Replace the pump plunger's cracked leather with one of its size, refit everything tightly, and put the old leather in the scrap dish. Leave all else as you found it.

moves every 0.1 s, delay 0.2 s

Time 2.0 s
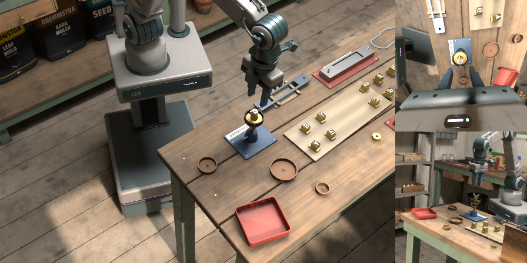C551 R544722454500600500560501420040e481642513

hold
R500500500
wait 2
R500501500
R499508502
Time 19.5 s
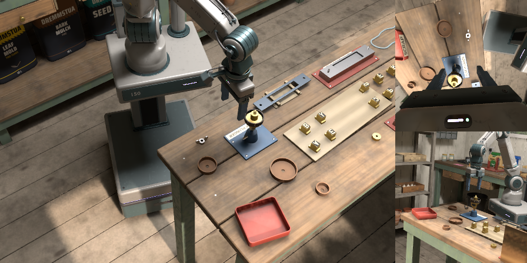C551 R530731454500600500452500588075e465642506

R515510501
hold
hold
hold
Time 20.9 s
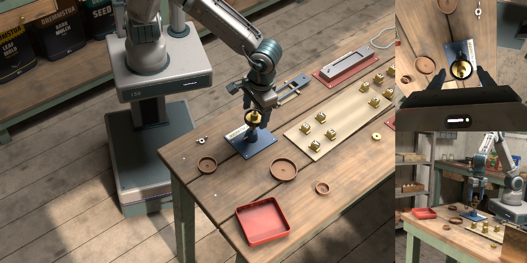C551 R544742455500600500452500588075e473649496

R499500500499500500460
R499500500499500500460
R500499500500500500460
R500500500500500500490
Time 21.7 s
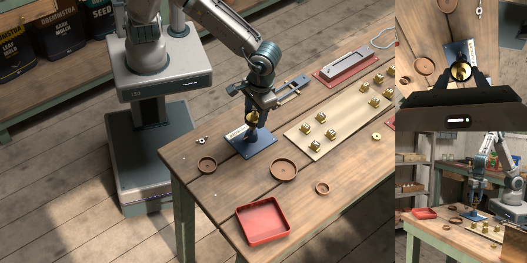C551 R544744455500600500452500588055e474649496

hold
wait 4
R500498501494500496500
R500496502488500494500
R499495501490500495500
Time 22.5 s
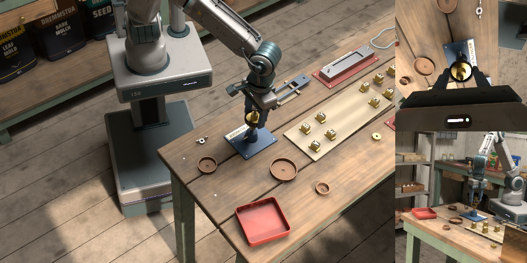C551 R544744455500600500452500588056e474649496

R498495499
R499493498506500503500
R500489499511500506500e502512481
R501485500510500505500
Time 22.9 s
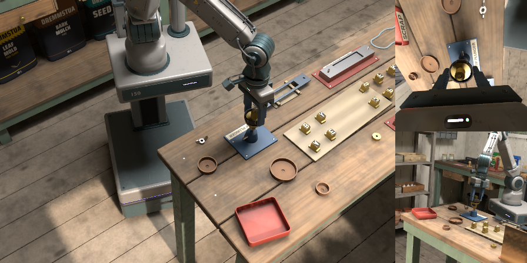C551 R544742455506599489453512587056e472645502

R500483500
R500476499
R499473494
R495478477
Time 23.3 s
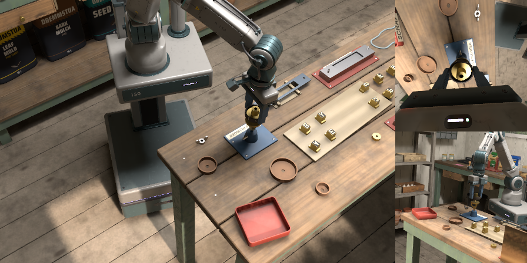C551 R544737455500600500452500588056e472648497

R490488460
R488500449
R488507448
R489518453
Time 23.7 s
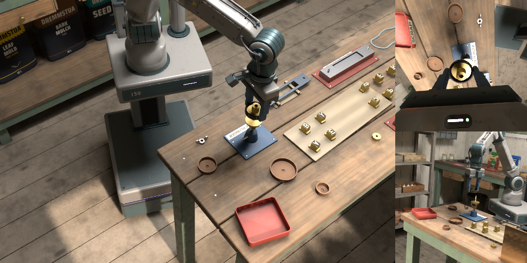C551 R542729447500600500452500588056e471649496

R489527457
R491537464
R493543470
R495547477
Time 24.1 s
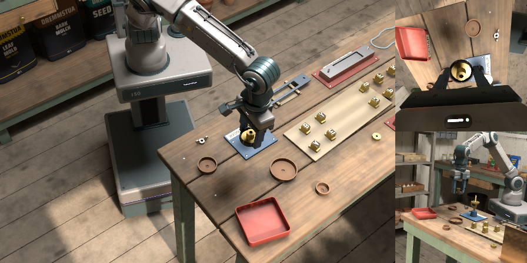C551 R538735428500600500452500588056e472658484

R496546481
R497539488
R498530494
R499516498
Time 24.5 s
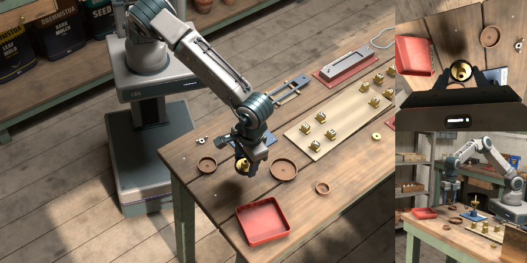C551 R535754417500600500452500588056e474667475

hold
hold
hold
hold
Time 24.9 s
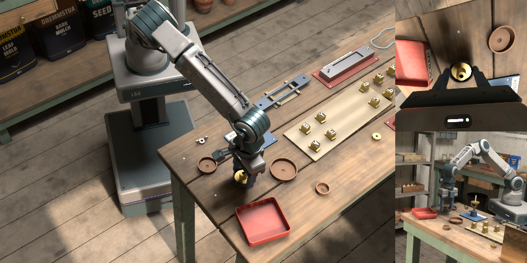C551 R535762416500600500452500588056e474671472

R500508500
R500515500
R499517500
R499512500
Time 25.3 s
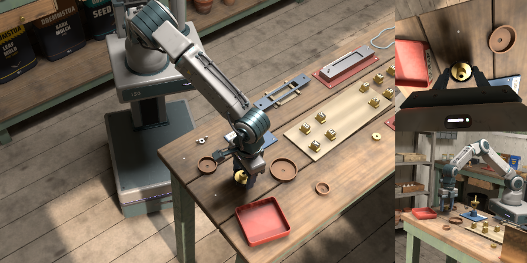C551 R535764416500600500453500588056e475671472

R499506500
R500503500500500500514
hold
hold
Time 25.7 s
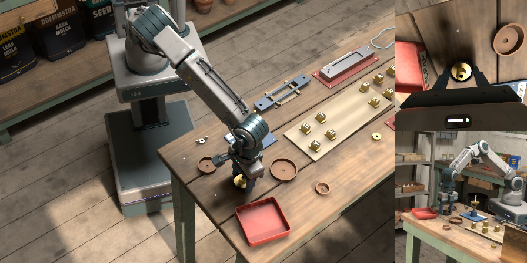C551 R535768416500600500453500588058e475673471

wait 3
R499488500e495497501
R497477501500500500507
R488468506
R477470513
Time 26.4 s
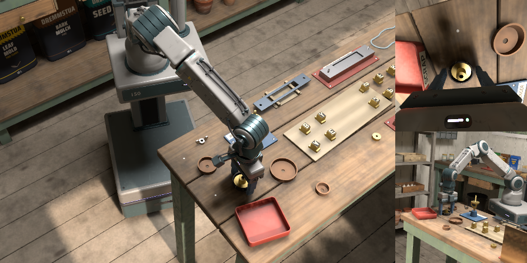C551 R535768416500600500452500588070e475673471

R465479518
R459491522
R457502523
R460508521500500500503
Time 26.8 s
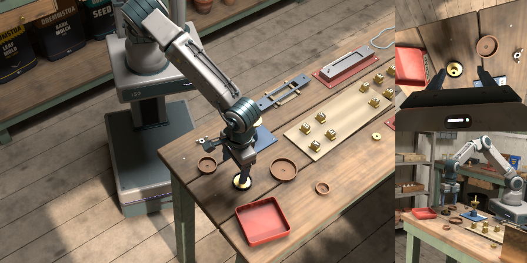C551 R527756420500600499452501588077e467664477

R471514515
R483517509
R493513504
hold
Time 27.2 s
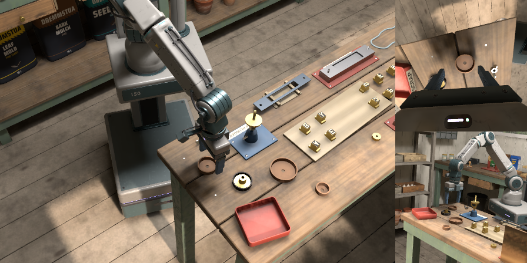C551 R511758428500600499453501588080e458656484

hold
hold
hold
R502507501
R503513502
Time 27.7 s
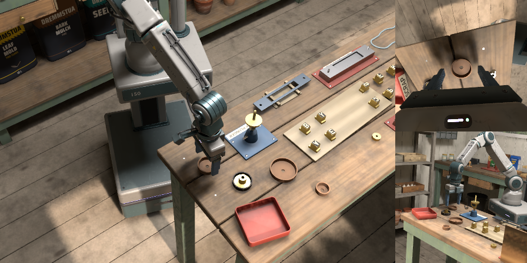C551 R509761429500600499453501588080e457656484

R502516501
R500512500
R500507500
hold
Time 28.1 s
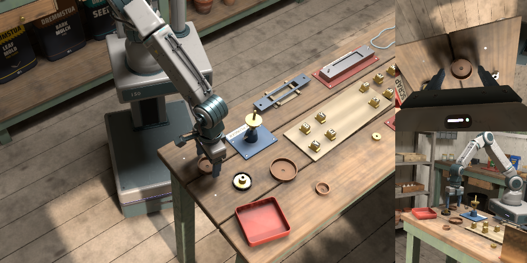C551 R510765429500600500453500588080e458658482

hold
R500500500501500500473
hold
R500500500500500500500
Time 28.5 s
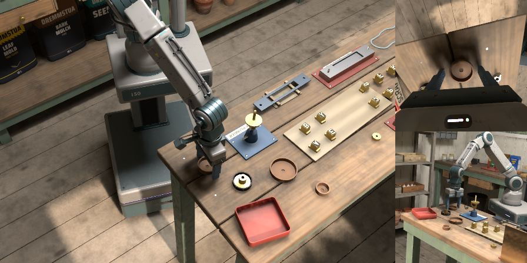C551 R510767429500600499453501588080e458658481

hold
hold
R500500500500500500497
hold
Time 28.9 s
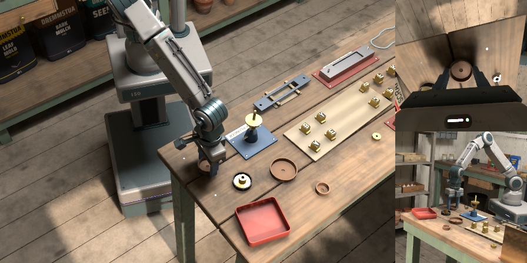C551 R510767429500600500453500588056e458659481

hold
R500487501
R502472502
R505457504
R509451507
R516449511
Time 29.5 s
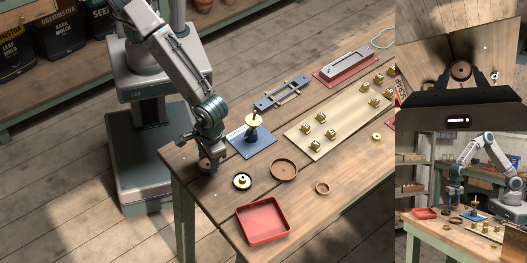C551 R511762429500600500452500588055e458656484

R521452516
R527456520
R530460523
R535468527
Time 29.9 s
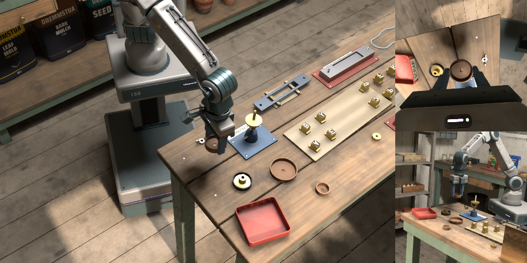C551 R516743434500600500452500588055e459650493

R539478530
R542488531e516499504
R541495531
R533504525
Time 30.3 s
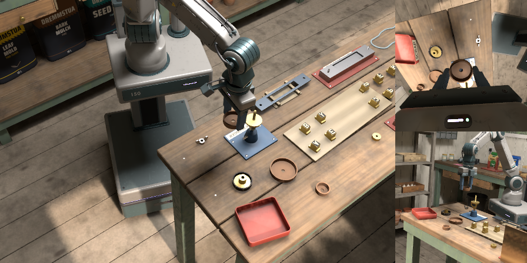C551 R530729444500600500452500588055e464646499

R523508518
R512508509
hold
hold
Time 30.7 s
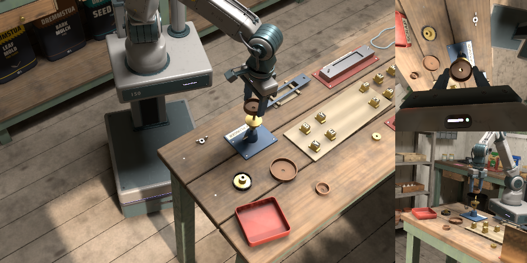C551 R542729454500600500452500588055e470647499

hold
hold
hold
hold
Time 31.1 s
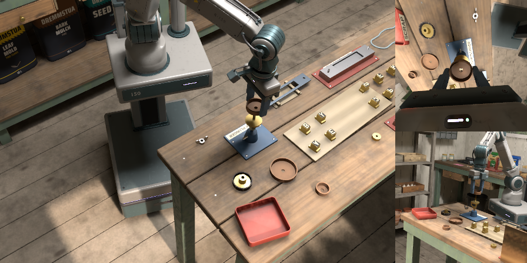C551 R544731455500600500452500588055e471647499

R500504500
R500508501
R500511501
R500510500
R500506499
hold
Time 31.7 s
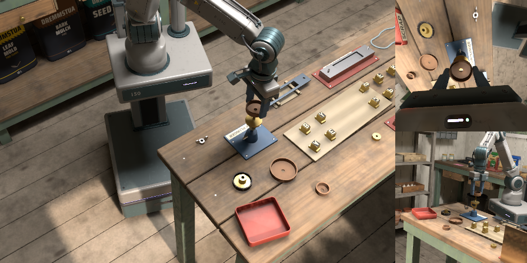C551 R544733456500600500452500588055e471647498

hold
R499508500
R499515500
R500519500
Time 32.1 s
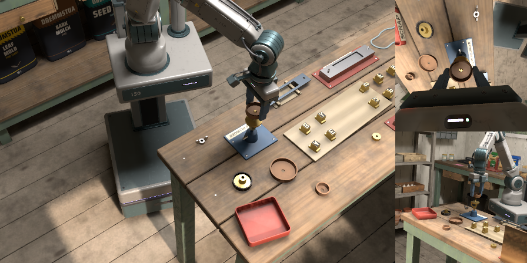C551 R545735455500600500452500588055e472648497

R501515500
R500513500
R500510500
hold
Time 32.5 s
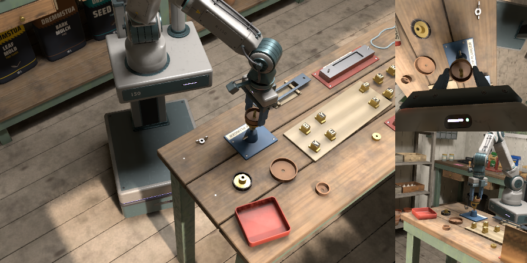C551 R545742455500600500452500588055e473649495

R500501500500500500514
hold
R500501500
hold
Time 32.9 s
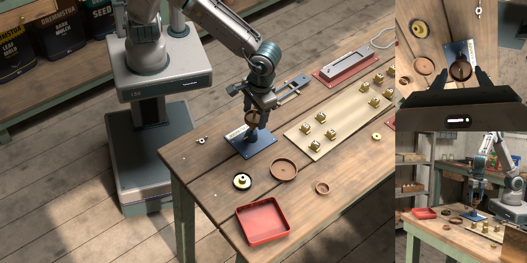C551 R544744455500600500452500588070e473650495

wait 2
R500487500
R500473498500500500489
R497464489
R494467478500500500481
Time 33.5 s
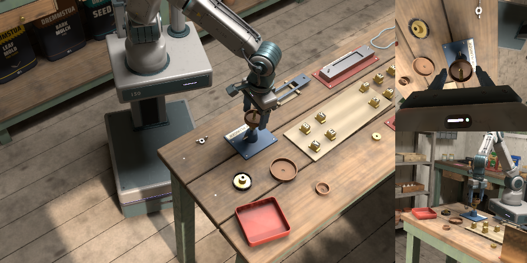C551 R544743455500600501452499588070e473650495

R491480463
R489494453500500500496
R488509448
R488519450
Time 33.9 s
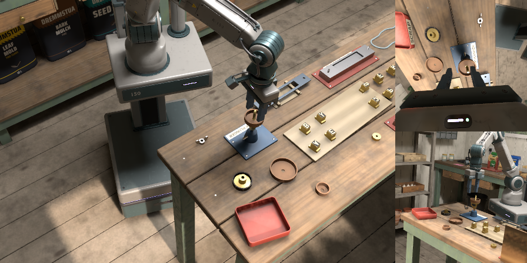C551 R543731450500600500452500588044e471649495

R489529457
R491538463
R493543469
R494544474e501526476
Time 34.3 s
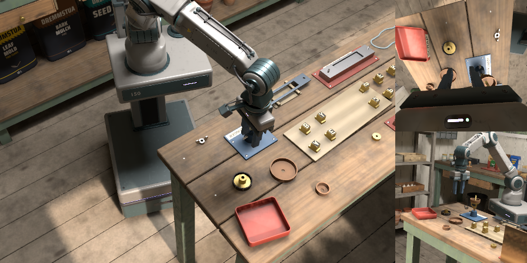C551 R538737428500600501452500588040e472658484

R496539481
R497530488
R499516495
R499506499
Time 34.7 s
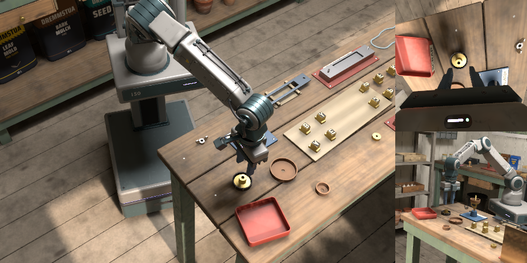C551 R535754417500600500452500588040e473668474

hold
hold
hold
R500506500
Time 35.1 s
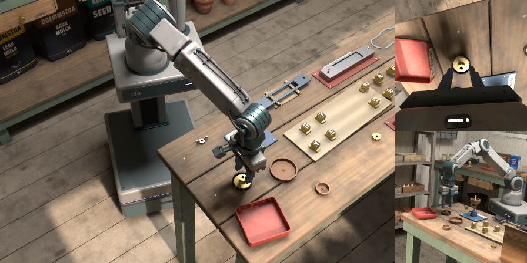C551 R535758416500600500452500588040e473670473

R500513500
R500516500
R500512500
hold
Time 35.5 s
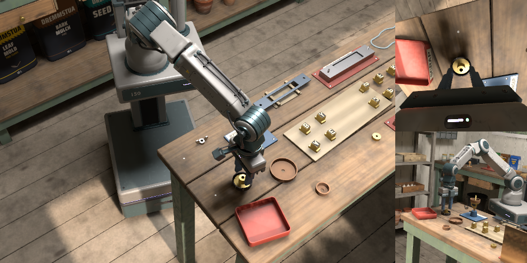C551 R535761416500600500452500588040e473671472

hold
hold
R500500500500500500460
hold
hold
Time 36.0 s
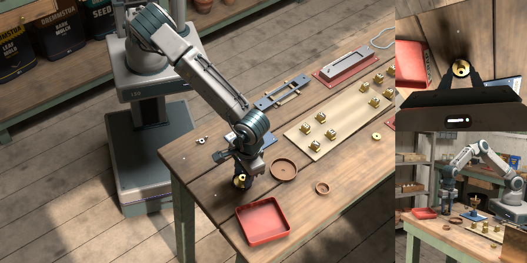C551 R535764416500600500452500588040e474672471

hold
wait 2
R500487501
R501473502
R502457506
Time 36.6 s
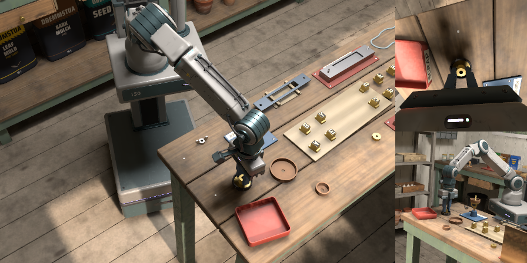C551 R535764416500600500452500588021e474672471

R502451510
R503449517
R505451523
R507454530
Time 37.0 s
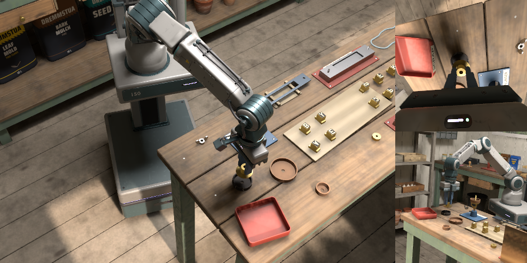C551 R536750418500600500452500588021e473666476

R508459534
R510468541
R511479547e496479527
R512489551e496480526
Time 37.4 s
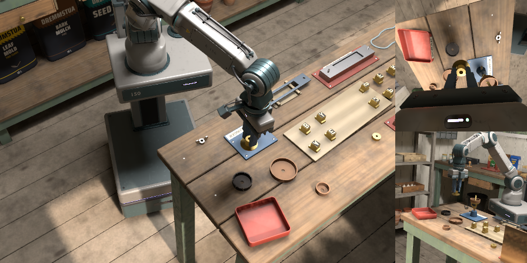C551 R538731429500600500452500588021e472656486

R511496549
R510504540
R507509528
R503508514
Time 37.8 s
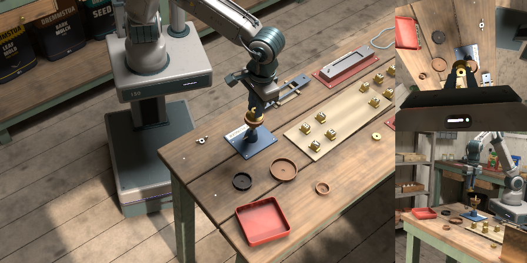C551 R543725448500600500452500588021e470648497

hold
hold
hold
hold
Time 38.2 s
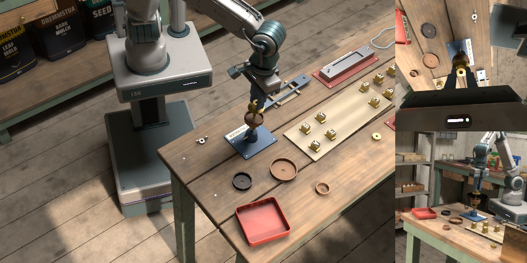C551 R544728455500600500452500588021e471646500

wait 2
R499503500
R499506500
R499509499
R500509499
R500507500
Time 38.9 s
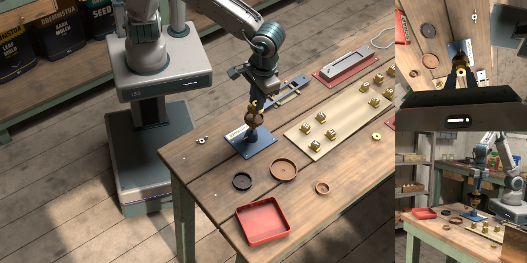C551 R544729455500600500452500588021e471646499

hold
hold
hold
R500509500
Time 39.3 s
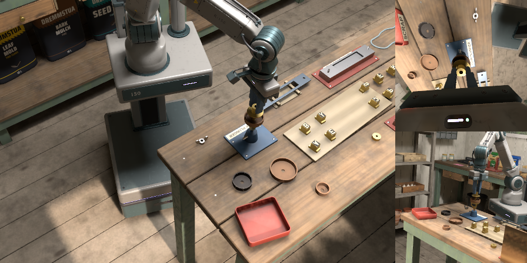C551 R544732455500600500452500588021e471647498

R500519500
R500522500
R499515500
R499507500
R500502500500500500515
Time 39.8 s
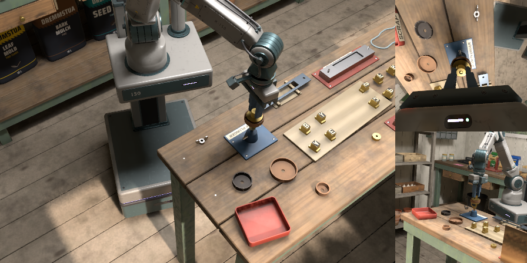C551 R544738455500600500452500588021e472648497

R500500500
hold
hold
hold
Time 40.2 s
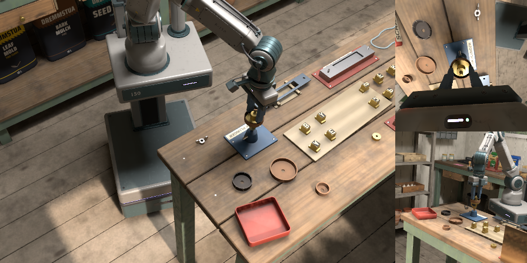C551 R544739455500600500452500588036e472649496

hold
R500487500
R496475500
R479472499
R460481497500500500503
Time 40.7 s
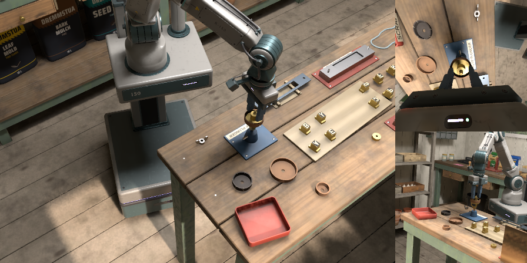C551 R544737455500600500452500588036e472648497

R447492495
R444500496
R445507496
R447514496
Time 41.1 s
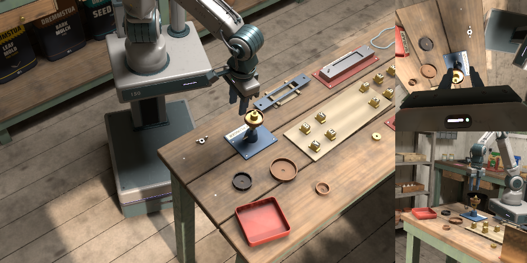C551 R528730454500600500452500588039e464642505

R457528496
R469541497
R484550499e493510477
R494552500
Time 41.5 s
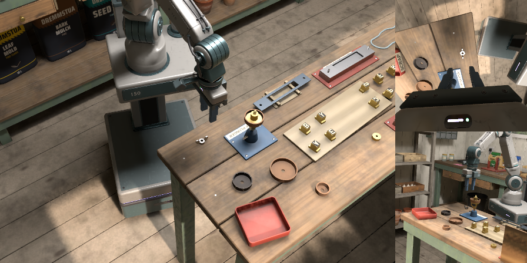C551 R509738452500600500452500588039e457639512

R499545500
R501534500
R500518500
hold
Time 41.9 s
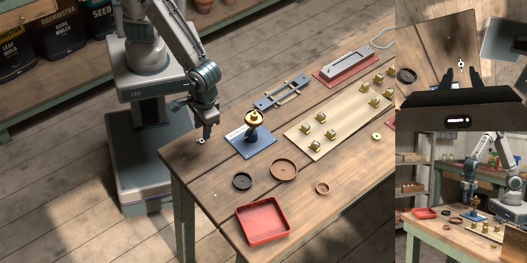C551 R506757452500600500452500588039e456644502

hold
hold
hold
R500508500
R500515499
